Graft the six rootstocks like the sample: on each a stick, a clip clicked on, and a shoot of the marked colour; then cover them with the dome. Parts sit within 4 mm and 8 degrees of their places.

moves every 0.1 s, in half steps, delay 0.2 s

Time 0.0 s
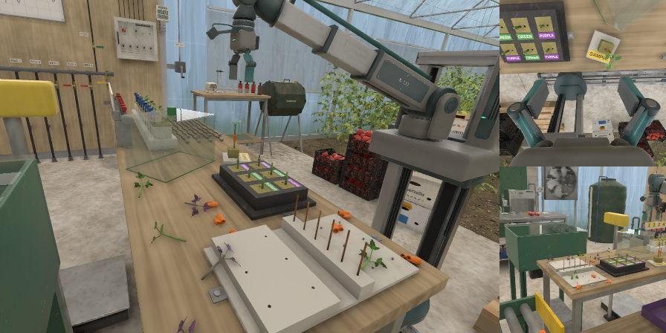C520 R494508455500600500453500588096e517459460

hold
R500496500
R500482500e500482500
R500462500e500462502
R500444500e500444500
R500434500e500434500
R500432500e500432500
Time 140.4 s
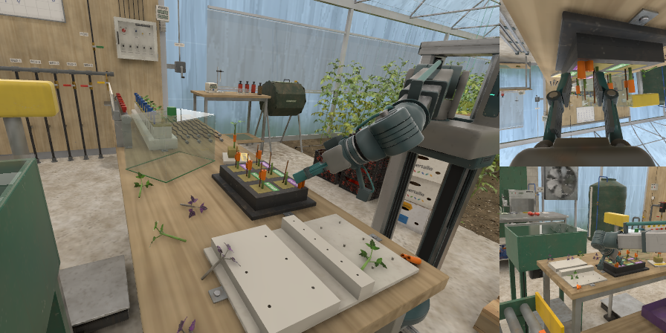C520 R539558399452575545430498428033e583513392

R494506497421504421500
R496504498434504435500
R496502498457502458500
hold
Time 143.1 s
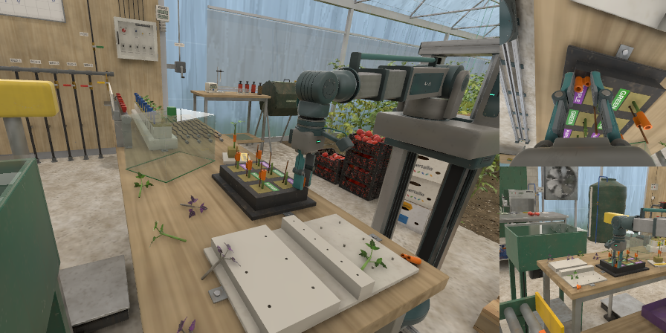C520 R538563399500600500429500430022e558504414

R495432509500562500500
R493426511500580500500
R488430515502594500500
R484436518502602498500
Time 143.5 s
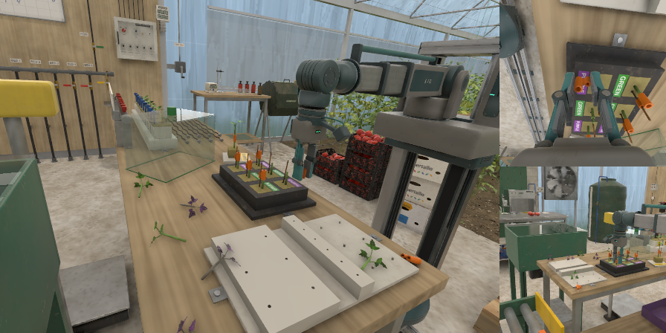C520 R537554400500600499413500452022e558497415

R475448525500608498500
R468460532500610500500
R457474539500610500500
R450484546500610500500
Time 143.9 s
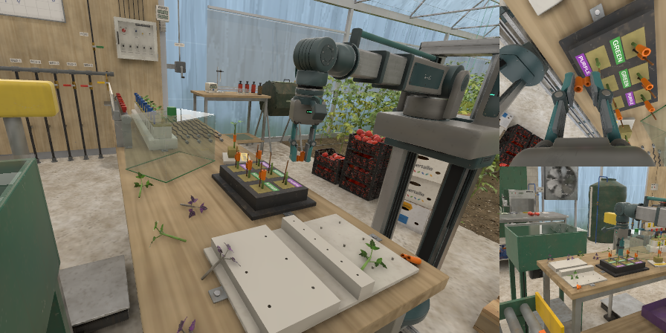C520 R534545403500600500400500507022e555489417

R445494550500610500500
R443498551500608500500
R448502548500602500500
R452506542500592500500
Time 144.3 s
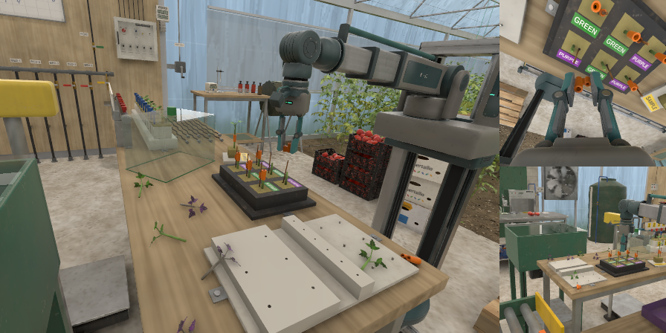C520 R526543411500600500422500562022e547488424

R468506528502564500500
R482504516502536500500
hold
hold
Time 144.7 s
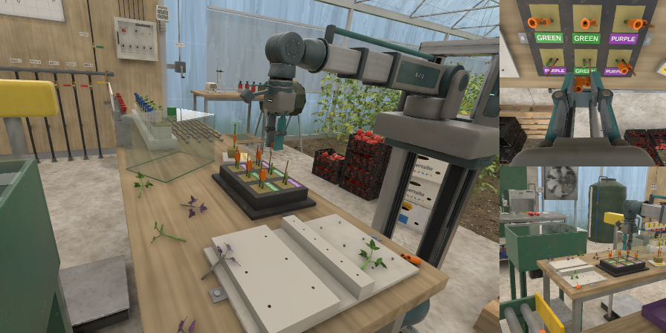C520 R520544416500600500453500588022e542488428

hold
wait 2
R502504500500498502500
R502508502500496502500
R502512502
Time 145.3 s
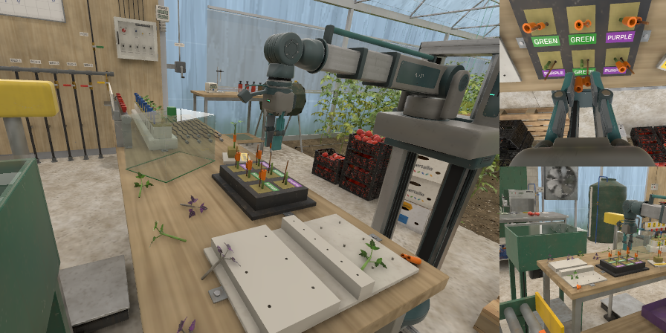C520 R519544416500600500454500589022e541488428

R500514502
R500514500502498500500
R500514500
R500514500
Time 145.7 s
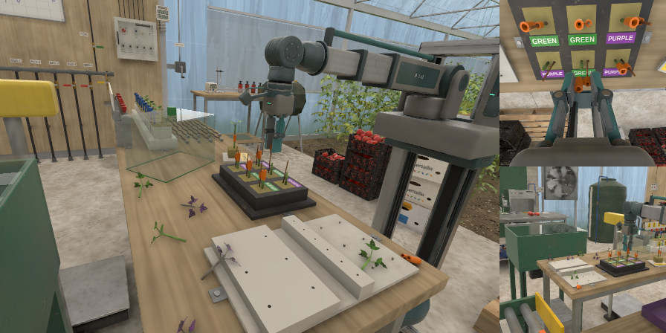C520 R520546417499600500453499588022e542490428

R500514502
R500516502
R500516502
R500516502
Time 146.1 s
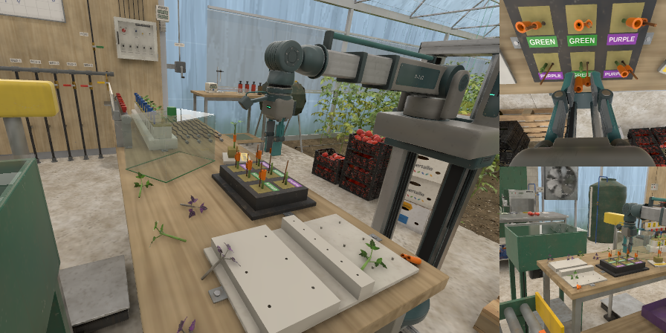C520 R520548417499600501452499588022e542492428

R499514504
R501514504
R501514504
R500514502
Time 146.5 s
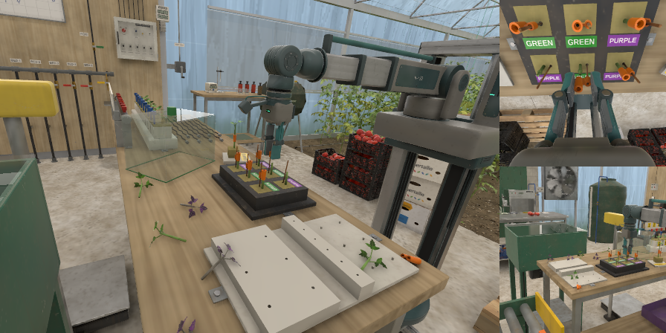C520 R520551417499600501452499588022e542494428

R500514502
R500514502
R500514502500500500490
R500514500
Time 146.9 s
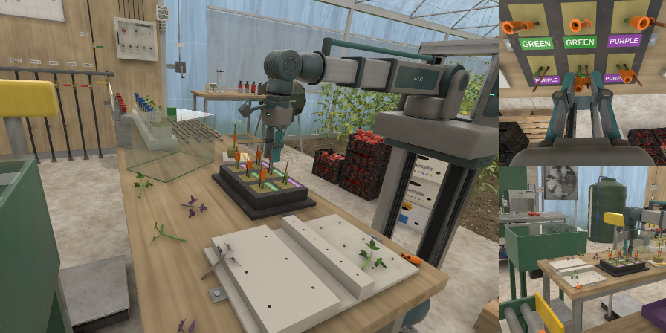C520 R520553418499600501452499588022e542496429

R500514500
R500516500
R502516500
R502512500
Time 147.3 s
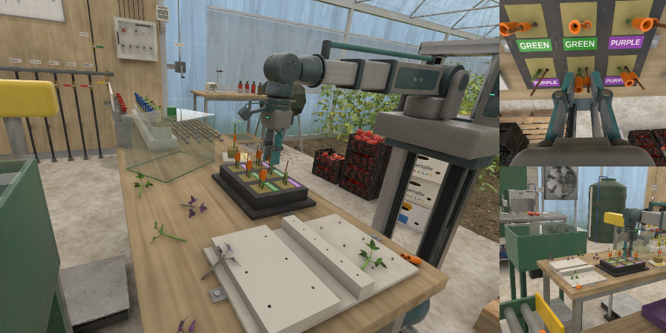C520 R519555417499600501452499588022e542498429

hold
hold
R502506502
R502510502
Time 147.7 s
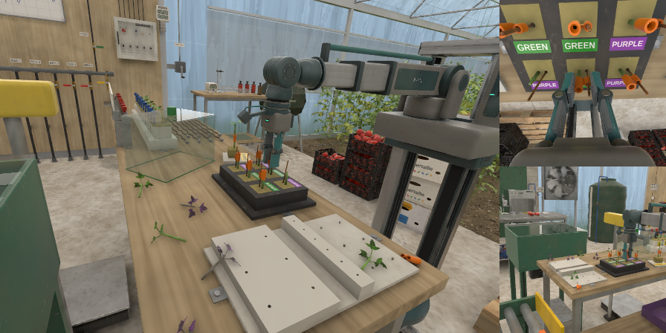C520 R519556417499600501452499588022e542499428

R502512502
R502514502
R502514500
hold
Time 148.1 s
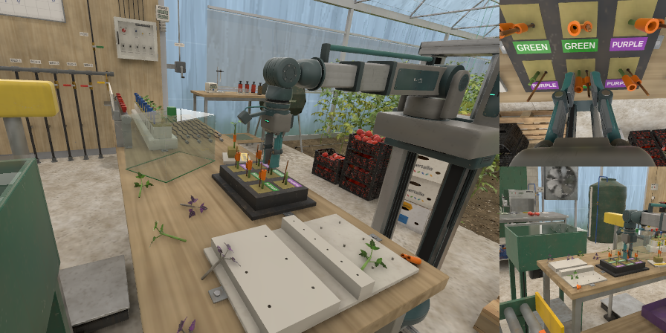C520 R519556417499600501452499588022e542499429

hold
hold
R502504500
R502498500
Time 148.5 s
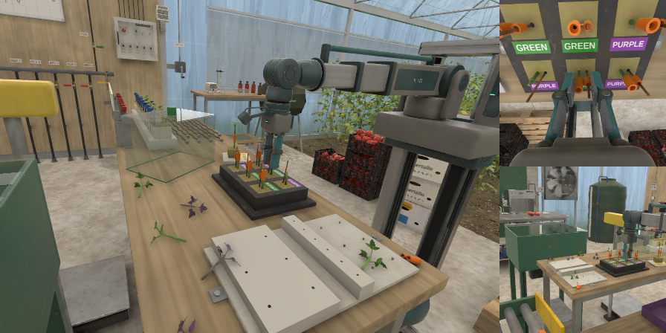C520 R519557417499600501452499588022e542500429

R502496500
R502494500
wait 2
R500500500
hold
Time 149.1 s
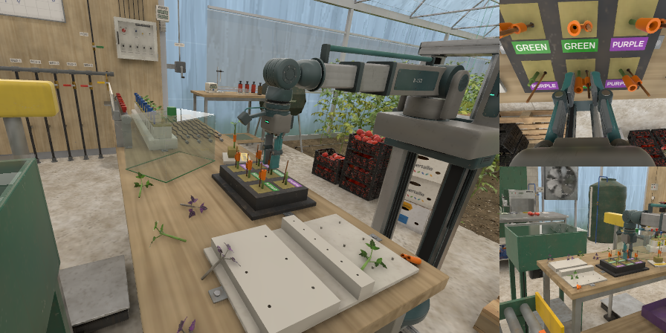C520 R519557417499600501452498588022e542499428

hold
hold
R500500500500500500511
hold
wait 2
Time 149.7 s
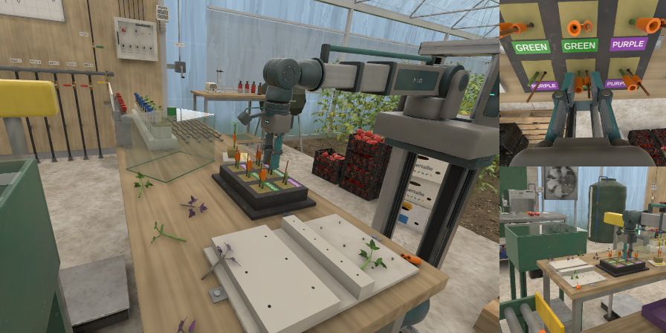C520 R519557417499600501452498588022e542499428

hold
hold
R502468500
R502438500500502502500
R509416493501504504500
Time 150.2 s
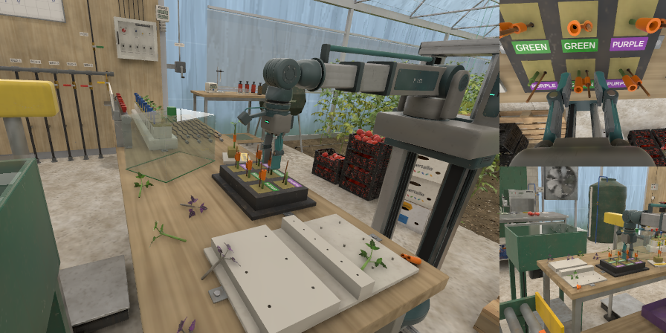C520 R519557417499600501452498588033e542499428

R518418484503508504497
R537434464503510504500
R555456445504514502500
R577486421502514500500
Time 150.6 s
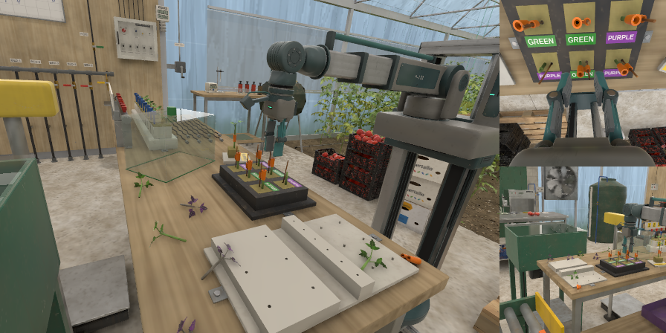C520 R521545416497600502455497589033e546488426

R593510401501514496500
R603528388501514494500
R610536383501514492500
R612540381499514492500
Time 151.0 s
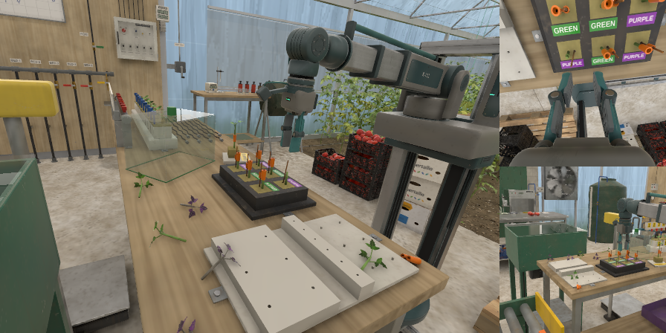C520 R533542404497600504462496592030e557488414

R612540381499514492500
R610540381499514492500
R610540381499514494500
R610542379499514494500
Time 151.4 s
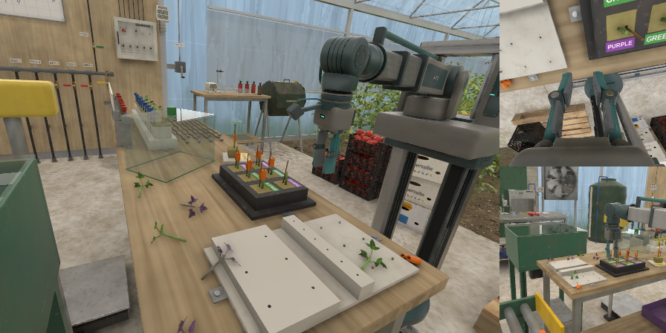C520 R549548387501600504468496595030e567492402

R610542379499514496500
R606544378496516499500
R600546382496516503500
R588552390493516507500
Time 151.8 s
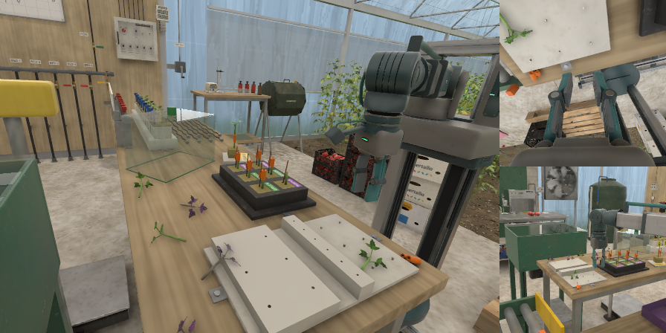C520 R569555366504600504476497597030e583499382

R575552405493516509500
R550542436
hold
R510508487
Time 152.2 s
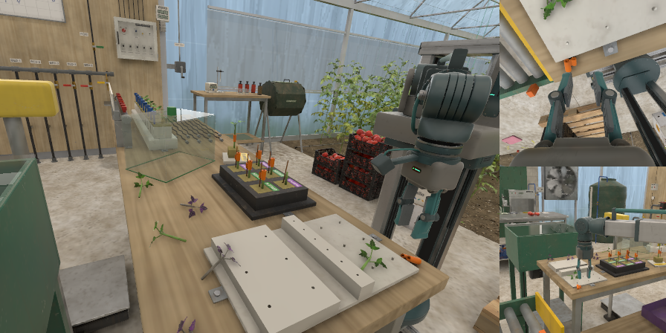C520 R583563349501600501485499599030e596505369

hold
hold
hold
R500518500500500500491
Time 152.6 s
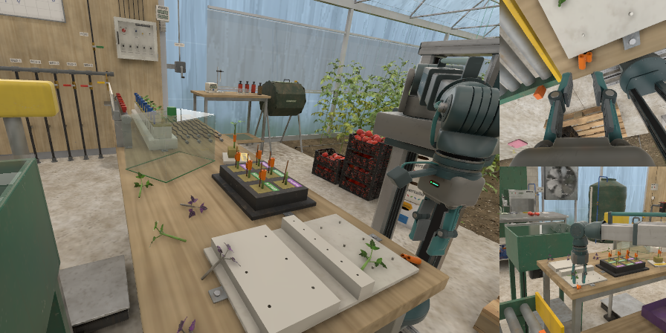C520 R585565346500600500487500599030e597506368

R500534500
R500546500
R498544500
R500536500
